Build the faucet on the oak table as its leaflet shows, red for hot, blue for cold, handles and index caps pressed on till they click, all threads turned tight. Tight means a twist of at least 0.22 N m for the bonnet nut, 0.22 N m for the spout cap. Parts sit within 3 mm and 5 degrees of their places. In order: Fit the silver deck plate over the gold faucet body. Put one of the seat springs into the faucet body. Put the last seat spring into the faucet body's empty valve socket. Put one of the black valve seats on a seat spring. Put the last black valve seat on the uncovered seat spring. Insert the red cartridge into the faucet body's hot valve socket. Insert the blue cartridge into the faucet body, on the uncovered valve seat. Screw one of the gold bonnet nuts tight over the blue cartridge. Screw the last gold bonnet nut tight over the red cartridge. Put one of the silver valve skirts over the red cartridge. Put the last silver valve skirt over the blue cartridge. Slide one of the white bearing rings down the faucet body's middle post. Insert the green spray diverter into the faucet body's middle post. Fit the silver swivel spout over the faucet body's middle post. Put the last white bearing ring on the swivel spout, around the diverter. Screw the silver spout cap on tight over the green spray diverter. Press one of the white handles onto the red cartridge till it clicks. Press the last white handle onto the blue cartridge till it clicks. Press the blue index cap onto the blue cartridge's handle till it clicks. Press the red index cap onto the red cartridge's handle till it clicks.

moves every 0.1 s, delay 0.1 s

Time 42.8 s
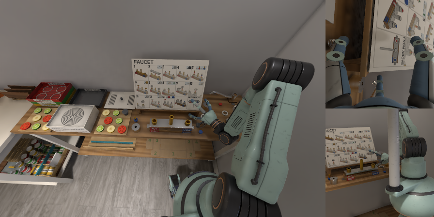C556 R548649355448510585535412532142t500418647i571541647m429541647e580557314

R500501500
hold
hold
hold
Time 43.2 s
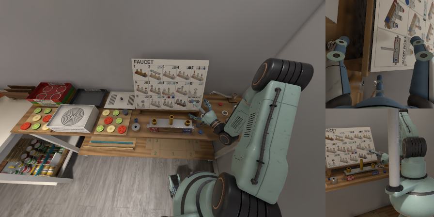C556 R548650355448510585535412532142t500419647i571541647m429541647e581558315

hold
Rt500499499
Rt500499500
hold
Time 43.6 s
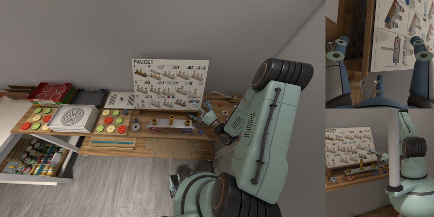C556 R548650355448510585535412532142t500418647i571541647m429541647e581558315

hold
hold
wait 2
R502500498
R505500495t500501500
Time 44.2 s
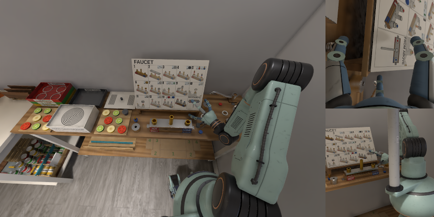C556 R548650355448510585535412532142t500417647i571541647m429541647e581558315

R507500491
R509500489
R510500489
R509500489
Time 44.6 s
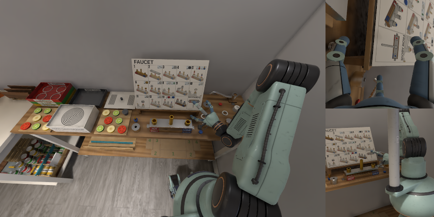C556 R551650352448510585535412531142t500419647i571541647m429541647e585558313

R507500491
R505500493t500499500
R503501497
R501501499
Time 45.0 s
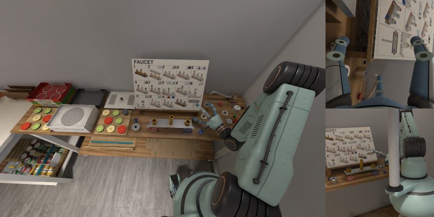C556 R554650348448510585535412532142t500419647i571541647m429541647e589558310

hold
Rt500499499
hold
hold
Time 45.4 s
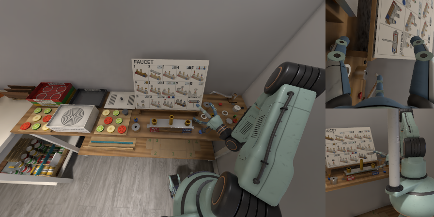C556 R555650348448510585535412532142t500418647i571541647m429541647e590559310

hold
hold
R500497502
R500495503
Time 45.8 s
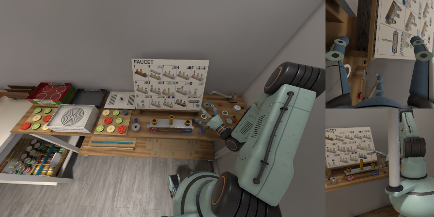C556 R555650348448510585535412532142t500418646i571541647m429541647e590559310

R502497506
R505500508
R505502506
R503504503
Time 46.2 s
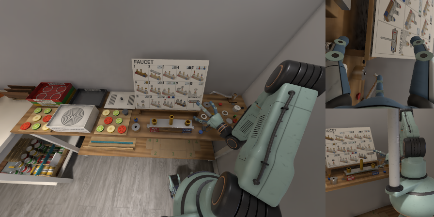C556 R556649350448510585535412532142t500418646i571541647m429541647e589557310

hold
hold
hold
hold
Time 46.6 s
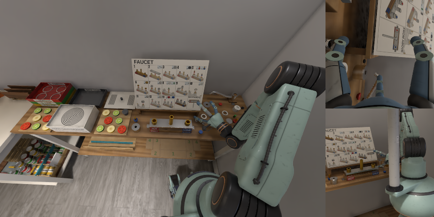C556 R556650351448510585535412532142t500418646i571541647m429541647e589558310

R501500498
R503500495
R505500491
R506500487
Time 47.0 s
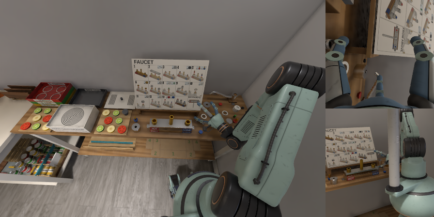C556 R557650349448510585535412532142t500418646i571541647m429541647e590558310

R506500485
R506500486
R505500489
R504500491
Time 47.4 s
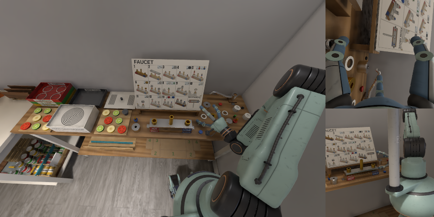C556 R560650343448510585535412532142t500418646i571541647m429541647e595558307

R503500495
hold
Rt500500501
hold
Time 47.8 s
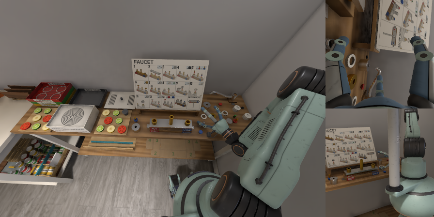C556 R561650341448510585535412532142t500418646i571541647m429541647e598559305

hold
R498500500
Rt500500499
R498500499
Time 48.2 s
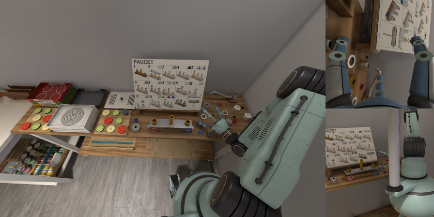C556 R560650342448510585535412532142t500418647i571541647m429541647e598559305

R500500497
R504500493
R508500490
R511500489
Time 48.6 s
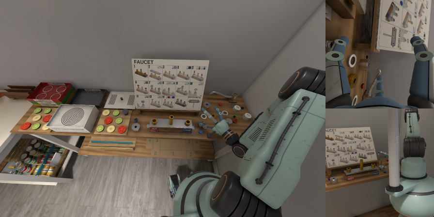C556 R561650339448510585535412532142t500418646i571541647m429541647e599559304

R512500489
R511500489
R510499490
R506497494
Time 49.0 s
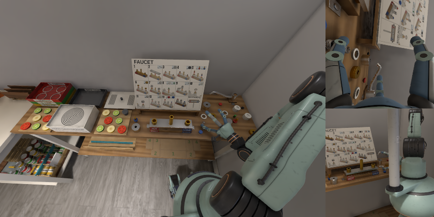C556 R566650335448510585535412532142t500418646i571541647m429541647e605559299

R502494498
R500489501
R500487501
R500491500
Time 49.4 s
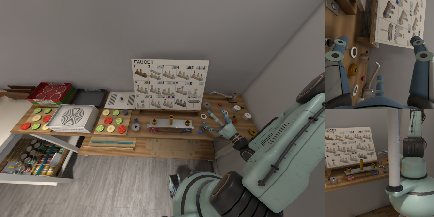C556 R567646334448510585535412532142t500418646i571541647m429541647e605556296

hold
hold
hold
R501498502495498498500t500513500i490494500m511494500
R502495504490497495500
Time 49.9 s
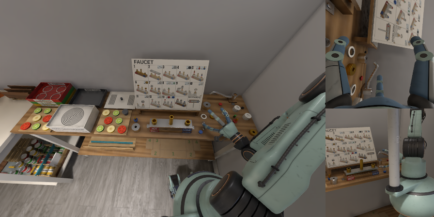C556 R567645334448510585535412532142t500418646i571541647m429541647e604553295

R502494505487498492500t500511500i491494500m510495500
R502494506484498490500t500507500i491495499m509495499
R503492506483499489500t500505500i491494500m510494500
R504491507482501487500t500505500i490494500m510494500
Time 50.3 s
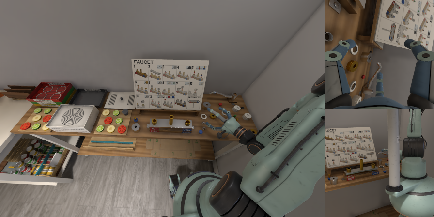C556 R568643336448531579524416549119t500432647i559534647m442534647e594537290

R503492507481504485500t500506500i490494500m510494500
R503491507481506484500t500507500i490494500m510494500
R502492506483508483500t500508500i490494500m510494500
R502493506484510482500t500508500i490494500m510494500
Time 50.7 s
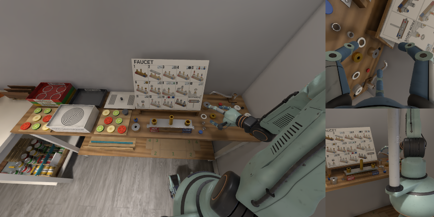C556 R570640339462562569511429570094t500440647i546527647m455526647e572519280

R500495505485512482500t500509500i490494500m510495500
R498498503487511481500t500509500i495498500m505498500
R495503498487507481500t500509500i495498500m504498500
R492508493486503483500t500511500
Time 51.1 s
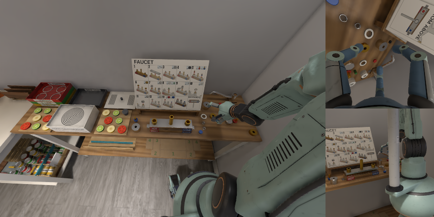C556 R571638341492582557506443582071t500451647i536520647m465520647e555511270

R490511490486498486500t500505499i491495498m509495498
R491512489488495489500t500504500i499499500m501499500
R495510491490496493500t500506499i493496498m506496498
R495508493492497497500t500502501i503501501m497502501
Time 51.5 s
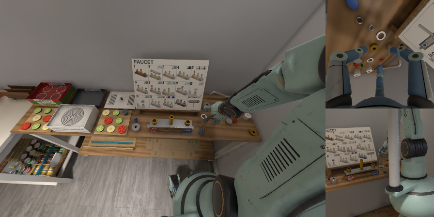C556 R568642336510591541494460591057t500460646i530518646m471517646e550510269

R494507493492497499500t500501500e499502506
R495506496492497499500i504502501m496502501
R493510490489497500500
R492505489488497501500
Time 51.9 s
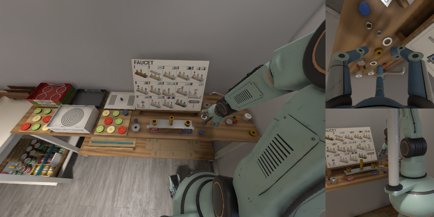C556 R566647332512595530489471595058t500462647i532518647m468519647e549512271

R494511491486499503500
R495512492485501506500
R496509492487502507500
R497506493489502507500
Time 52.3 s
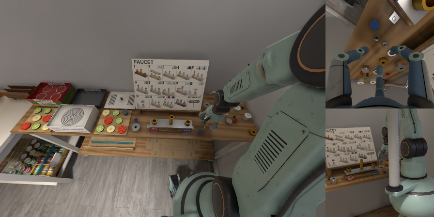C556 R563650328507599511488490599059t500462646i533519647m467519647e550514277

R498504496493502505500
hold
R500500500
hold
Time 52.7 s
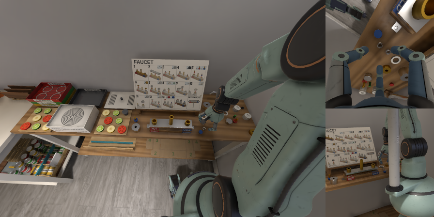C556 R562652326500600500491500600059t500462646i533519647m467519647e551516282

hold
Rt500495501i504503501m496502501
Rt500486503i515509503m485509503
Rt500468503i524514503m476514503
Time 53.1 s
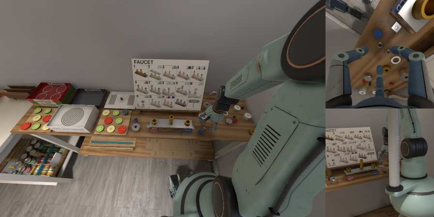C556 R562652326500600500491500600061t500461647i533519647m467519647e551516282

Rt500465500i532518499m468518499
Rt500474498i525514497m475514497
Rt500486497m485509496
Rt500492498m494504498
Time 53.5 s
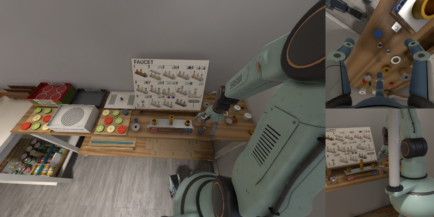C556 R562652326500600500491500600134t500424649i565537649m435537649e551516282

hold
hold
R500502500t500504500i498499500m503498500
R501504500t500514500i490495500m510494500
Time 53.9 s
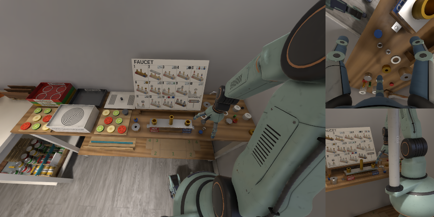C556 R562652326500600500491500600142t500416647i570540647m429541647e551516282

R501507500m510494500
R501509500500501500500t500510499i492495499m509495499
R501512500500502500500t500506500i492495499m509495500
R501513500500502500500t500505500i491495500m510494500
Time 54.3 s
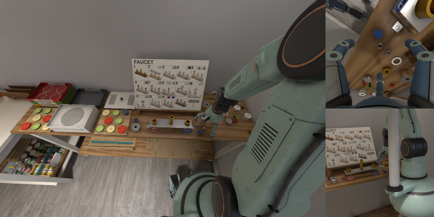C556 R562655326500600500492500600123t500431647i560535647m440535647e552517284

R501513500t500505500i490494500m511494500
R500513500t500506500i490494500m510494500
R499512499500499500500t500507500i490494500m510494500
R498511499500498500500t500508500i490494500m510494499
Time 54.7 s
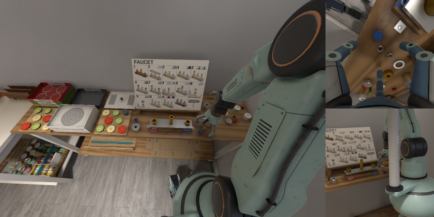C556 R562661326500600500493500600100t500438647i549528647m452528647e553521289

R498508500t500509500i490494497m510494496
R499505500500499500500t500509500i490494493m510494492
Rt500509500i490494489m512493487
Rt500510498i490494489m510494490
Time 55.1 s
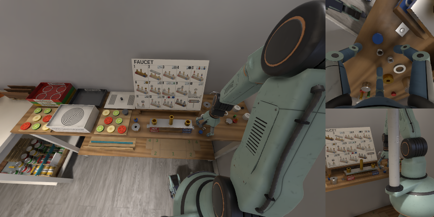C556 R562665326500600499491501600073t500448647i536521644m465520643e553523292

Rt500512492i490495492m509495494
Rt500512489i491495496m508496498
Rt500511489i493496499m505497500
Rt500510493m503498500
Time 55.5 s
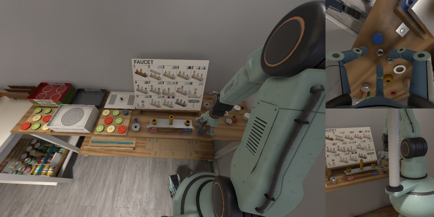C556 R562665326500600499491501600045t500463640i524514633m477513633e553523292

Rt500508497
Rt500506499
Rt500505500
Rt500495501i496498498m504498498
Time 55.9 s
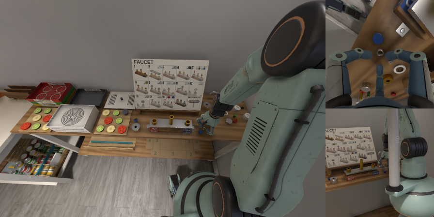C556 R562665326500600499491501600032t500474633i520512633m480512633e553523292

Rt500502500i501500500m501500500
Ri501500500
Rm498501501
R499503500
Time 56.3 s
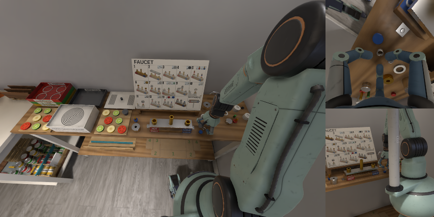C556 R562665326500600499491501600030t500475633i519511632m481511632e553523292

R498507499
R498512499
R498516499
R499515500501500500500
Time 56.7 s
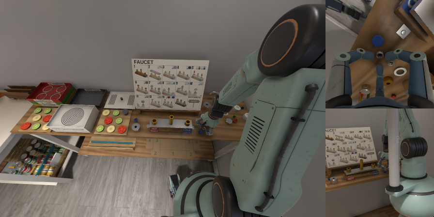C556 R561668326500600499491501600030t500477633i520511632m480512633e553524295

R499510500
R500504499
hold
R500501500
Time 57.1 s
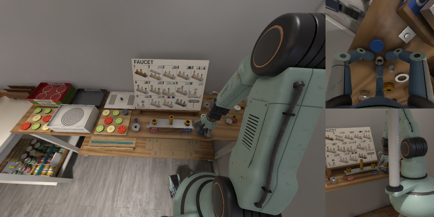C556 R561672326500600500491500600030t500477633i520511632m480512633e554527298

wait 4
R500502500
Rt500500499
hold
hold
R500499500t500504500i496498500m504498500
R500496500
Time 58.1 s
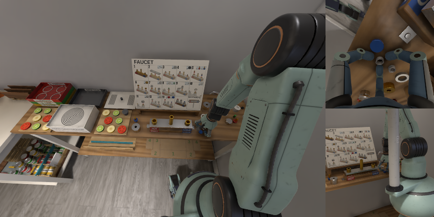C556 R561672326500600500491500600029t500477632i520511632m480511632e554528298

Rt500504500i496498500m504498500
Rt500503500i496498500m504498500
Rt500503500i496498500m504498500
Rt500503500i496498500m504498500
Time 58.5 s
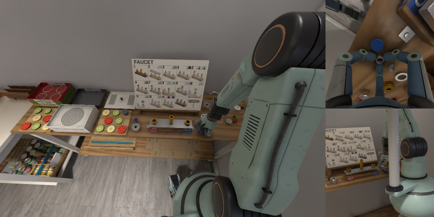C556 R561671326500600500491500600019t500482632i515508632m485509632e554527297

Rt500504500i496498500m504498500
Rt500499500i499500499m501499499
Rt500501498i497498497m504498497
R500500500t500502498i496498496m504497496
